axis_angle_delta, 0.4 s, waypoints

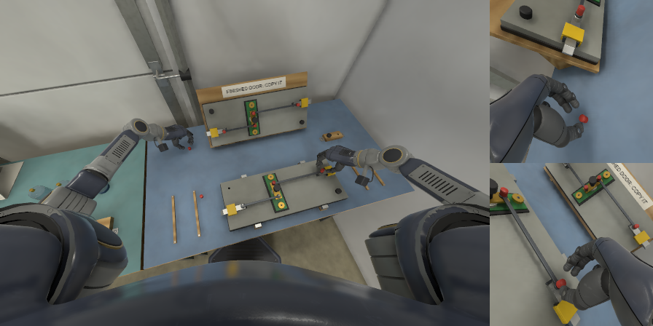R 421 -324 95, 6 6 -100, 71 70 9, 23, tips 15 28 124, 24 66 125, 6 66 125, -10 41 65, -22 39 59. L 570 280 46, 6 -6 -100, -71 70 -8, 24, tips 15 -27 124, 24 -66 125, 7 -66 126, -10 -40 66, -21 -39 59. Base. Head 0 60. Camera 100 0 692, 50 0 -87, 0 -100 0

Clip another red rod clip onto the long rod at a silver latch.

right position: 1.0 1.0 0.2; rotation: 0.50 0.73 0.46 0.1; gripper: 2.3; thumb: 0.0 -0.1 0.0; index: 0.0 0.0 0.0; middle: 0.0 0.0 0.0; ring: 0.0 0.0 0.0; little: 0.1 0.0 0.0
left position: 0.0 -0.1 -0.1; rotation: -0.02 -0.12 -0.99 0.6; thumb: 0.0 0.0 0.0; index: 0.0 -0.1 0.0; middle: 0.0 0.0 0.0; ring: 0.0 0.0 0.0; little: 0.0 0.0 0.0
base: 0.0 0.0 0.1
head: 0.1 -0.1
